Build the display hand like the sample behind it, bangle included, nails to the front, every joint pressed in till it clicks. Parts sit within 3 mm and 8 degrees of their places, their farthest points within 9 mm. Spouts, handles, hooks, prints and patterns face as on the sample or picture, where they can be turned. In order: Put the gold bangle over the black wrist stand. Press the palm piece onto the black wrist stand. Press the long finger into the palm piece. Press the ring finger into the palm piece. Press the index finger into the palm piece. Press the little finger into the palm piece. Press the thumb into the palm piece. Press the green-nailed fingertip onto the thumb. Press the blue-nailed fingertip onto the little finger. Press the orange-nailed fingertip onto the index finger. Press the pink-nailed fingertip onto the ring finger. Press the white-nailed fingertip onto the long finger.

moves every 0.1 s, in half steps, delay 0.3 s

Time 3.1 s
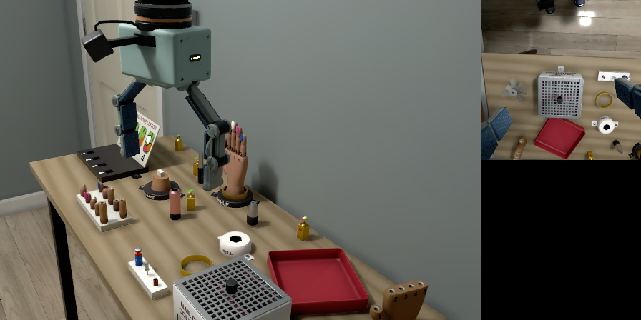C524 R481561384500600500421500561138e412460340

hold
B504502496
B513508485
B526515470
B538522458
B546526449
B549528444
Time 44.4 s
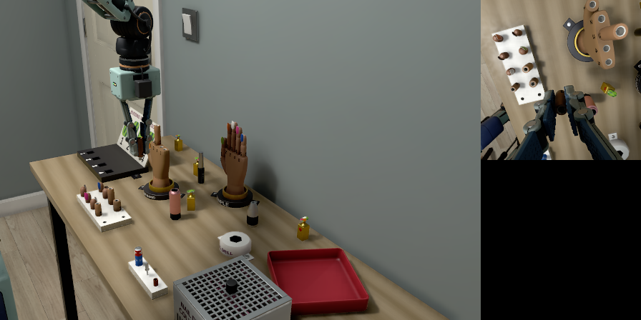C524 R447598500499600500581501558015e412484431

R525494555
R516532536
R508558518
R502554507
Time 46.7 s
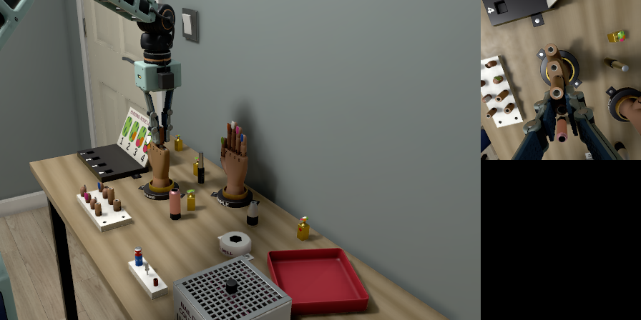C524 R455600518500600501581500558015e420500444

R500518494
R500524494
R500528494
R500534494
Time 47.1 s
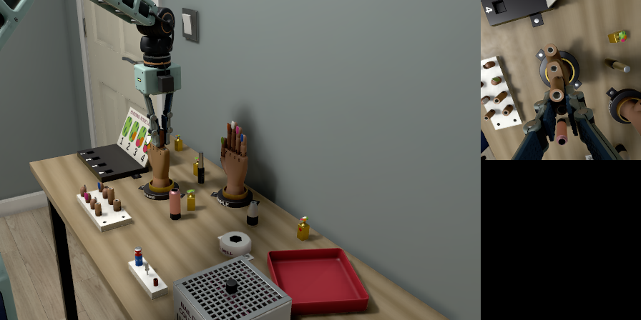C524 R455602518500600501581499558015e420501444

R500538494
R500542494
R500546494
R500552494
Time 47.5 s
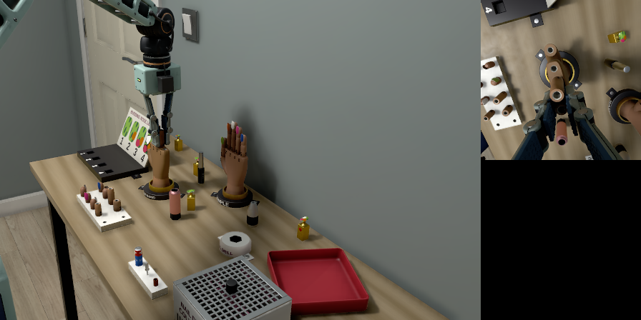C524 R455602518500600502581499558015e420501444

R500556494
R503506506500500500500
hold
R502506504500500500500
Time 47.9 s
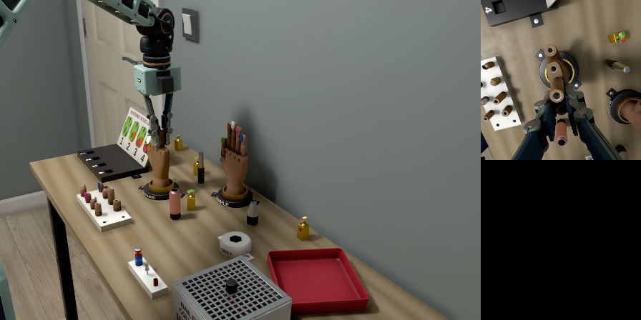C524 R455602518500600502581499558015e420501444

hold
hold
hold
R501502501500500500500
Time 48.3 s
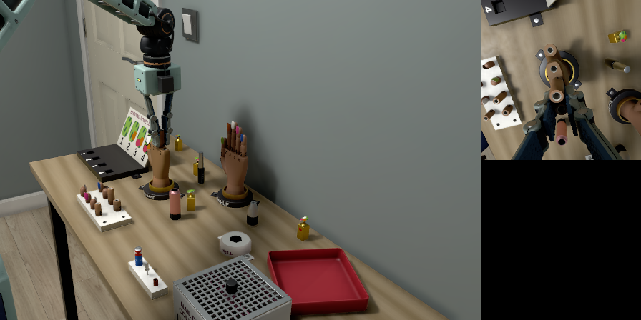C524 R455602518500600501581500558015e420501444

hold
hold
hold
R500500500
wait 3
R500500500500500500515
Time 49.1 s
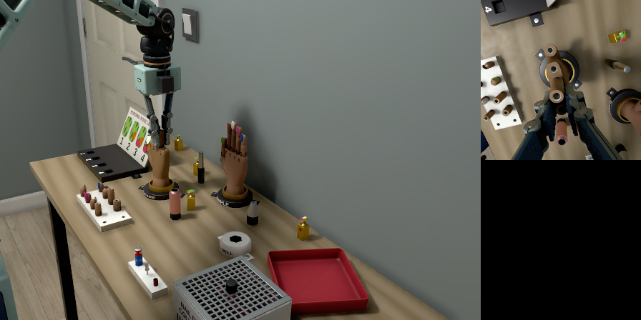C524 R455602518500600501581500558015e420501444

hold
hold
hold
R500498500
R501486501
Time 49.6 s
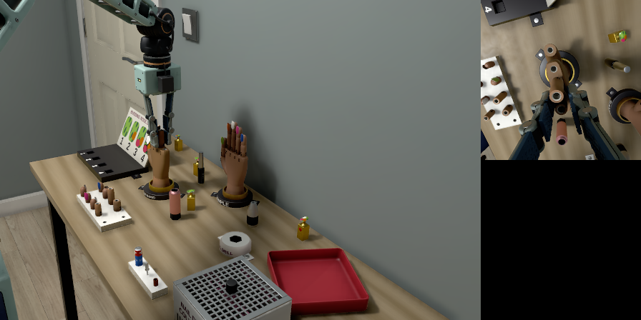C524 R455602518500600501581500558028e420501444

R500468503
R499440501
R494426495500500500494
R481436483
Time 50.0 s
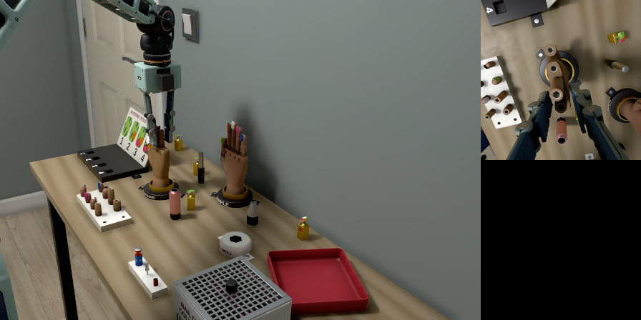C524 R455600519500600501581500558030e420500444

R465464471
R446504459
R437538448
R435558446497500500500
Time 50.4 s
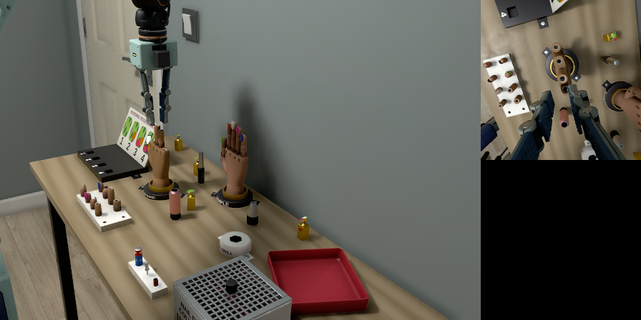C524 R453587516500600501581499558024e418494439

R437570448
R443578453
R450582457
R460584467
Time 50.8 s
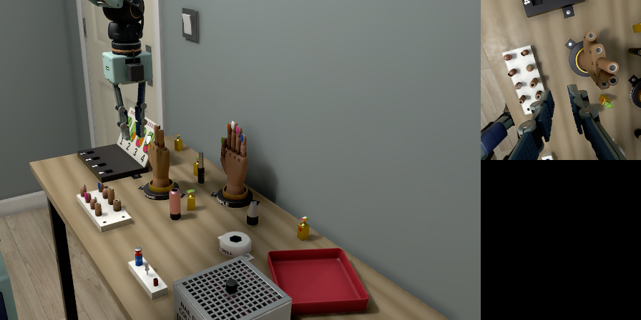C524 R439595505500600501581500558024e410486433

R473574479
R485556487
R496536496
R499516499
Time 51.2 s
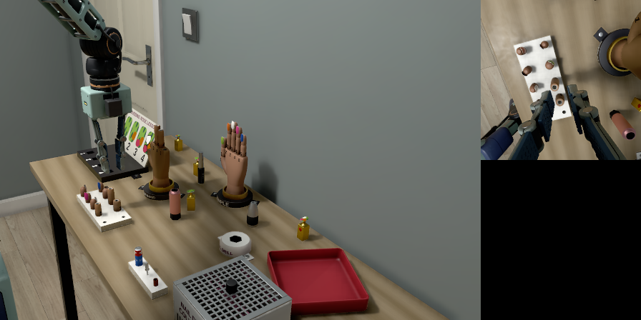C524 R429613497500600500581500558024e405486433

R500504500
hold
hold
R500508500
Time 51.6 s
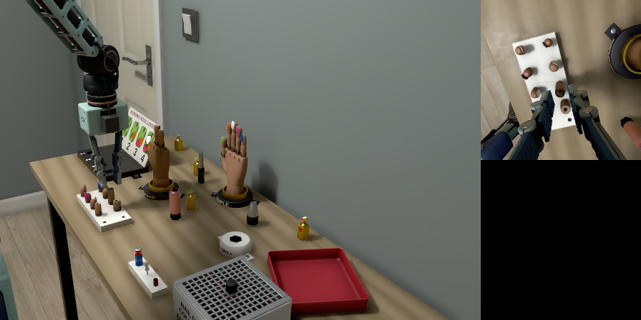C524 R428620496500600500581500558024e405490436

R499518499
R499530499
R501536499
R501536501
R500530500
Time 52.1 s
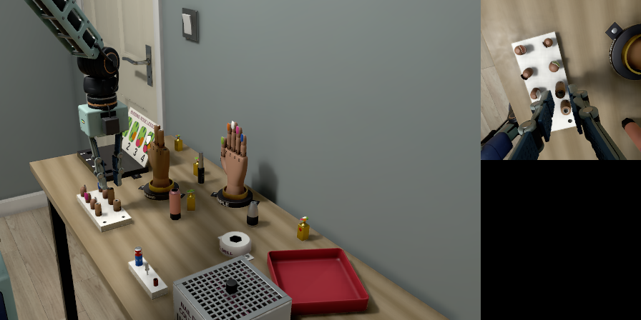C524 R428622496500600500581500558024e405490437

R500524500
R500516500
R500508500
hold
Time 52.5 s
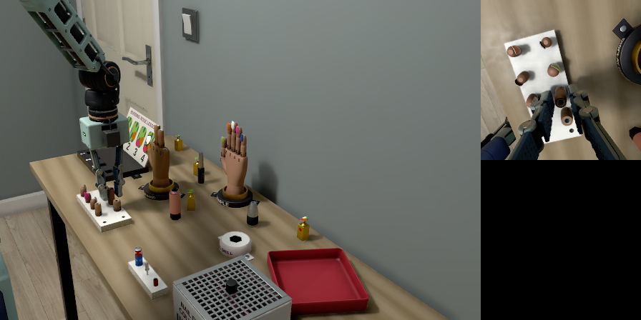C524 R428629496500600500581500558024e405495440

R500500500
R500500500500500500476
hold
hold
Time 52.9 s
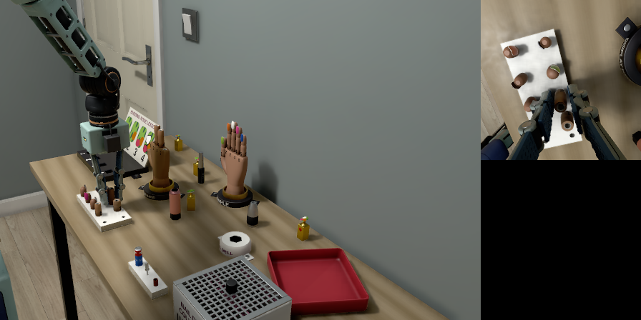C524 R428631496500600500581500558024e406496441

hold
hold
hold
hold
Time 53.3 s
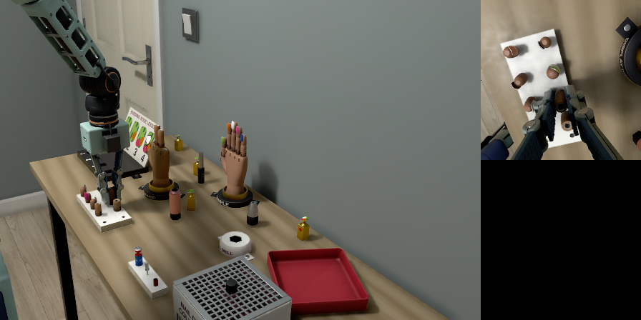C524 R428631496500600500581500558016e406496441

hold
R500490500
R500478500
R501458501
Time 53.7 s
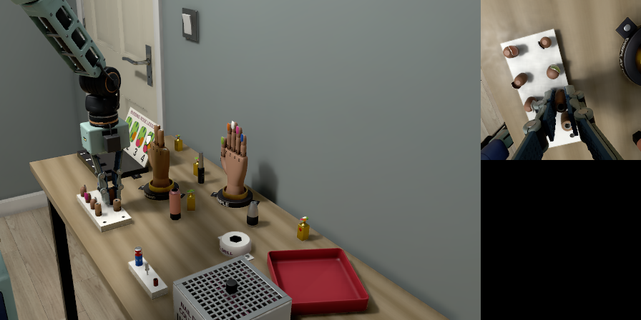C524 R428631496500600500581500558015e406496441

R504438504
R509418514
R517404523
R524404536499500501500
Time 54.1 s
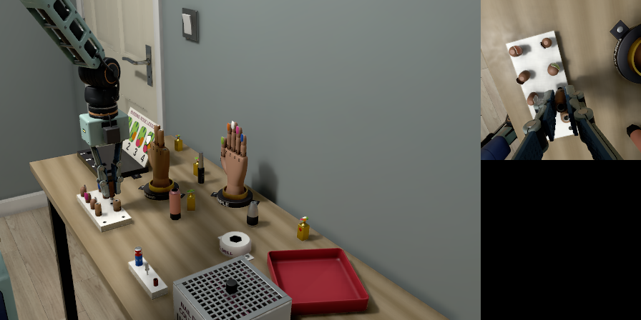C524 R428625496500600500581500558015e405493439

R533410544
R539418555
R545426563
R552436571
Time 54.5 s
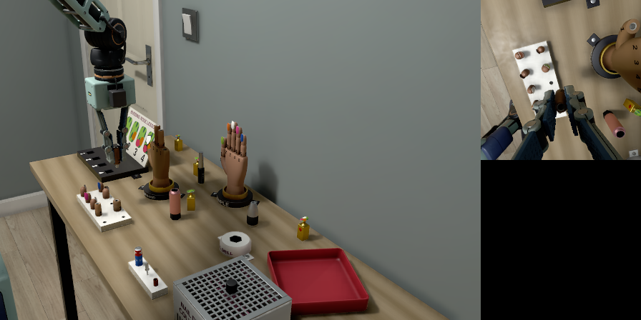C524 R432604502499600500581500558015e406486433

R552448571
R547474564
R541504556
R526540537
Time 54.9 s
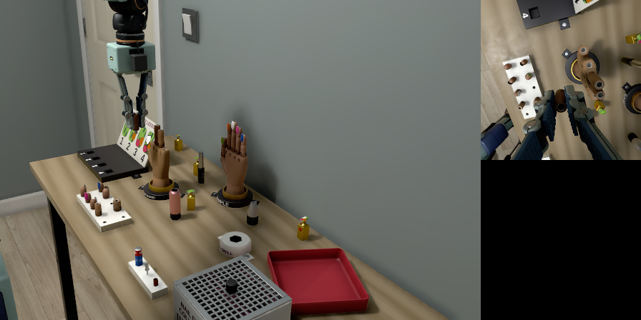C524 R442588516499600499581501558015e412490437

R514564518
R503556506
R500540500
R499518499
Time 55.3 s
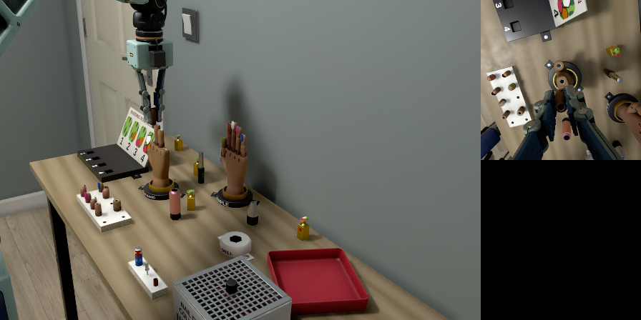C524 R450591526499600499581501558015e419503445

hold
hold
R500500500
hold
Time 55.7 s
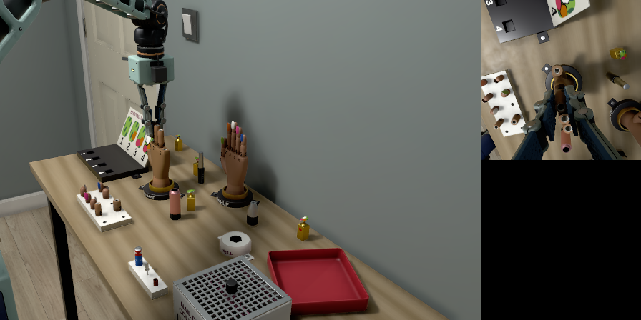C524 R450599526499600500581501558015e420506447

R500504500
R500506500
R500506500
R500506500
R500506500
R500506500
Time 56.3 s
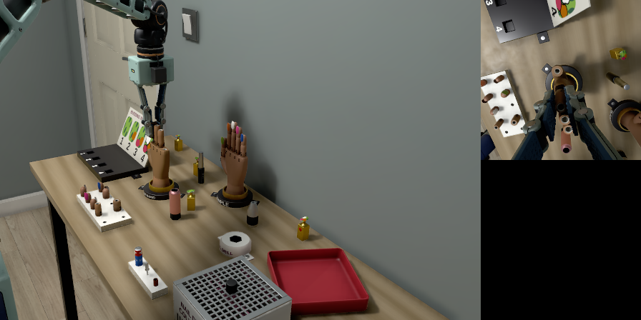C524 R450599526499600500581501558015e420506447

R500508500
R499510499
R500510497
R500512497
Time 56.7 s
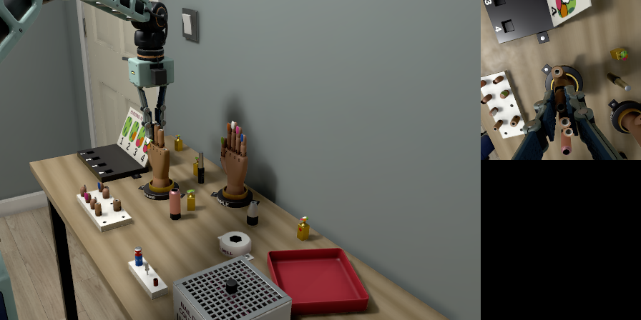C524 R450600526499600500581501558015e420507447

R498512496
R498518496
R498522496
R498528496
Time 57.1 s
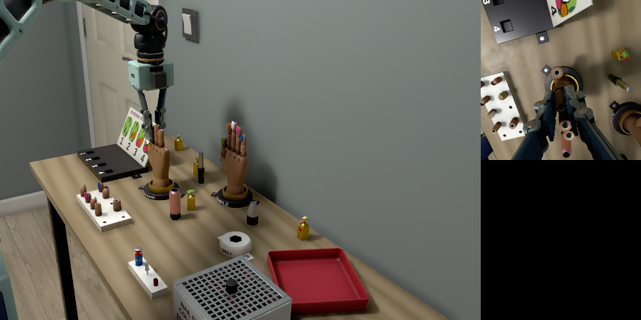C524 R450602526499600501581500558015e419507447

R498532496
R498538496
R498542496
R498546496
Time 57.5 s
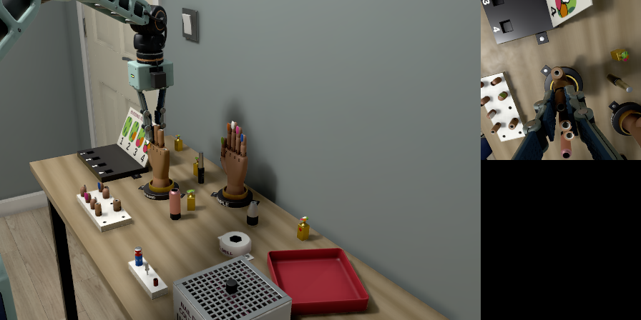C524 R450602526500600501581499558015e419507447

R498550496
R498556496
R500506506500500500500
hold
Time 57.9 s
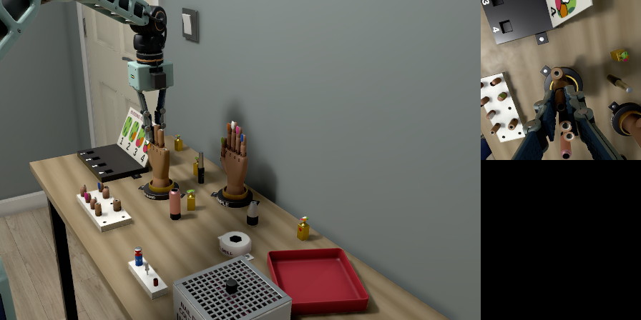C524 R450602526500600502581499558015e419507448

R502506504500500500500
hold
hold
hold
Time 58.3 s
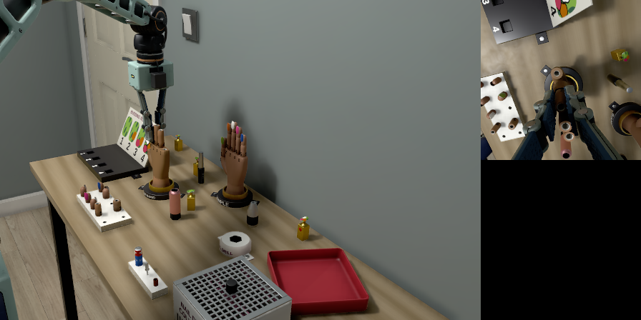C524 R450602526500600501581500558015e419507447

R501502501500500500500
hold
hold
hold
R500500500
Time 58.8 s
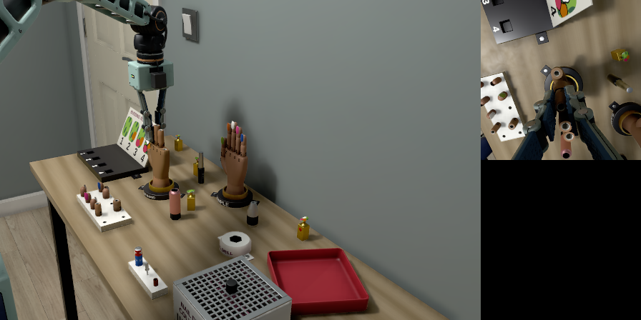C524 R450602526500600501581500558015e420507447

hold
hold
hold
hold
R500500500500500500516
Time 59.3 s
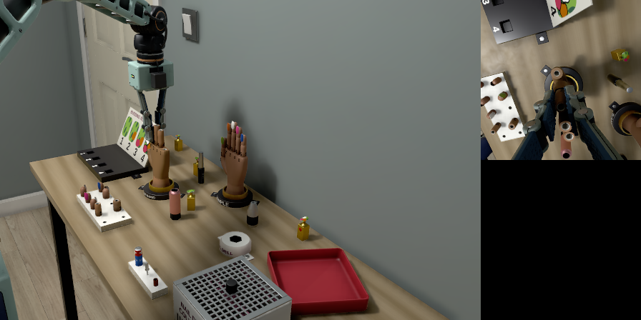C524 R450602526500600501581500558015e419507447

hold
hold
hold
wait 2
R501494501
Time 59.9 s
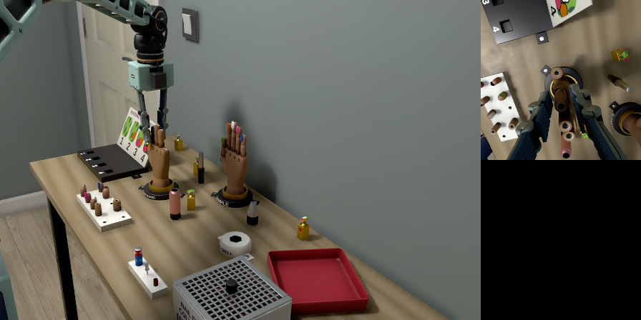C524 R450602526500600501581500558032e419507447

R500482503
R500460500
R499434499
R492430485500500500491
R478448464
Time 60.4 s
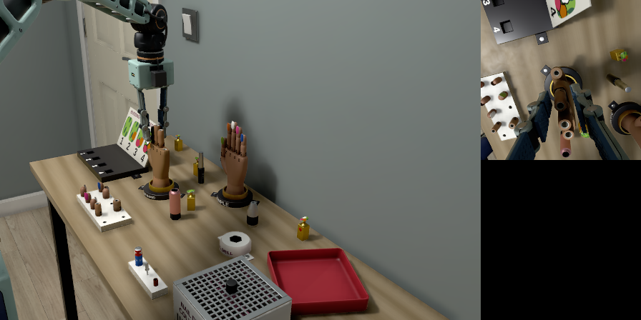C524 R450600527500600501581500558031e420506447

R465478441
R455510424
R452536416
R451548415
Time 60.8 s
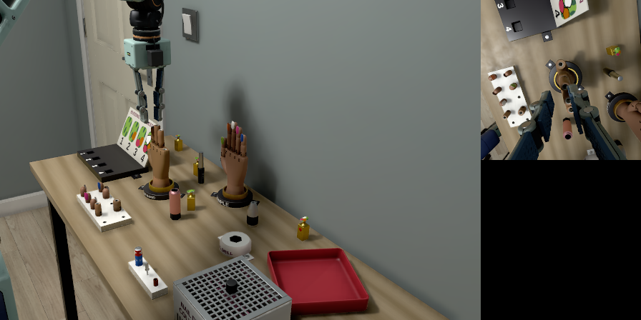C524 R448587523500600501581500558022e417497442

R452556419497500500500
R455560421
R457566426
R460568431499500501500
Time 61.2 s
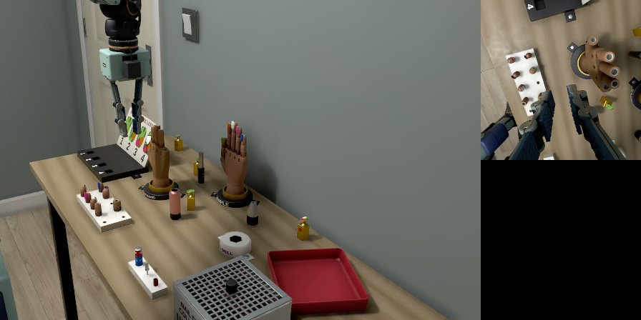C524 R438593506500600502581499558022e409484431

R465574441
R475574453
R484564470
R491546483
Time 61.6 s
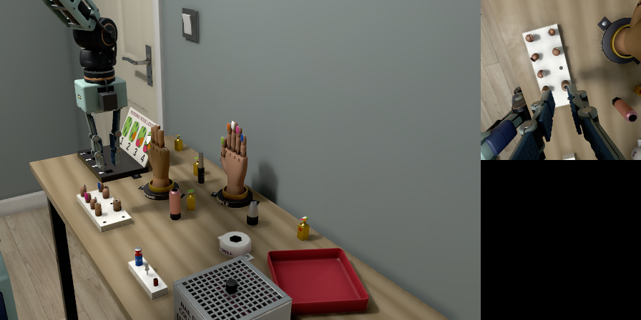C524 R428607489500600501581500558022e405480427

R497524497
R499510499
R500502500
hold
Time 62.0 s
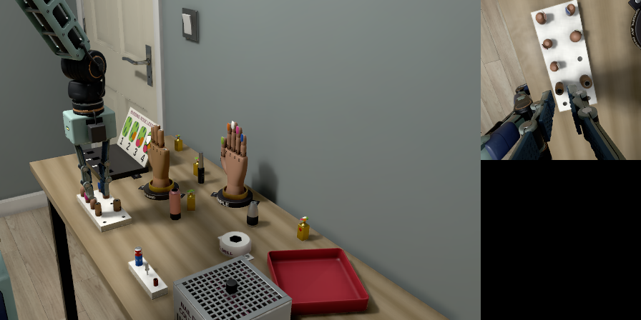C524 R424621482500600500581500558022e404483430

hold
R500506500
R501514499
R501522499
R501528499
